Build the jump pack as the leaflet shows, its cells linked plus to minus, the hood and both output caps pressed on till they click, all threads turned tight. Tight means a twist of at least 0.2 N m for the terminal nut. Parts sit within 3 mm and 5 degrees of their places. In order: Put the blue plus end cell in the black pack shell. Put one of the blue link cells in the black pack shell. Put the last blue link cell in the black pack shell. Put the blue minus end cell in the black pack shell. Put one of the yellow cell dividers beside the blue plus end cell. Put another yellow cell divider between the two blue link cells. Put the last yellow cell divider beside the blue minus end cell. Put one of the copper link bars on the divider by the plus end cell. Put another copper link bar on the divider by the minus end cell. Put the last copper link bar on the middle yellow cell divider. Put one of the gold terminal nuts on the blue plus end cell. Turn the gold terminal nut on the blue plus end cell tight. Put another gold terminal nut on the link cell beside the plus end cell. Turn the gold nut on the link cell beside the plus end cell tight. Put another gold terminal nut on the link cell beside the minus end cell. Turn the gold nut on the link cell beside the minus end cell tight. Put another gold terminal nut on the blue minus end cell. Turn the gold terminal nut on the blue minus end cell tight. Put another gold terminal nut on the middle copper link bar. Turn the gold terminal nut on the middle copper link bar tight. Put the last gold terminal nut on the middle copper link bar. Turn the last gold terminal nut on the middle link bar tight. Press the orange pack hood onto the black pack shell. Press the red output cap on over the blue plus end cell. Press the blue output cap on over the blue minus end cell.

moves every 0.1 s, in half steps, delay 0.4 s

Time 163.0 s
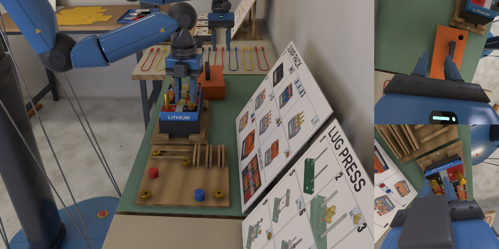C530 R490609473500600500404500527034e413565458 L523603562499591459400500502041e445545571

R467526409500442500500
R467526409498436500500
R467526409498434500500
R467528409498432500500
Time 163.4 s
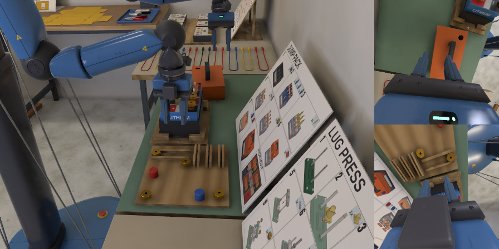C530 R483615453500600500402500520037e404567452 L523602561499591459400500502041e445545571

R467526409498432500500
R467526409498434500500
R470524416500438500500
R474522426500446500500
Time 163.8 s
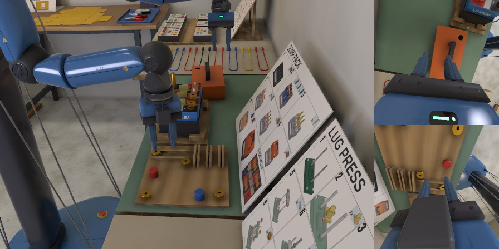C530 R476621433500600500403500474037e398568449 L523602561499591459400500502041e445545571

R481516447498462500500
R487508468498476500500
R495502485498488500500
hold
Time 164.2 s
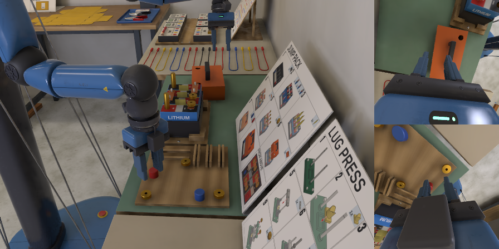C530 R468627411500600501431500428037e397568447 L523602562499591459400500502041e445545571

hold
hold
R502520500500500498500
R502540500
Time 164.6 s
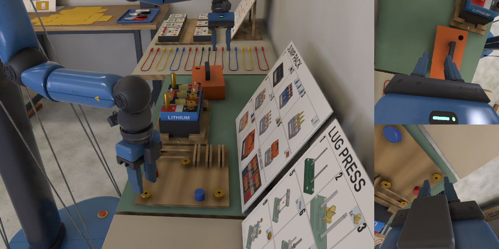C530 R466629405500600500443500418037e397568445 L523602561499591459400500502041e445545571

R502540500
R502528500
R500516500
hold
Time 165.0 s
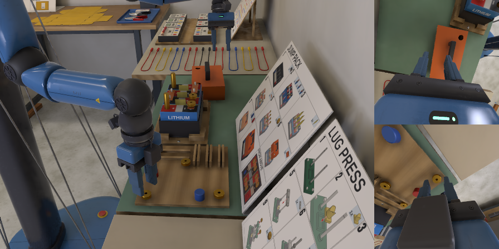C530 R466631405500600499443500418037e397568445 L523602562499591459400500502041e445545571

hold
R498498500500500500476
hold
R500500500
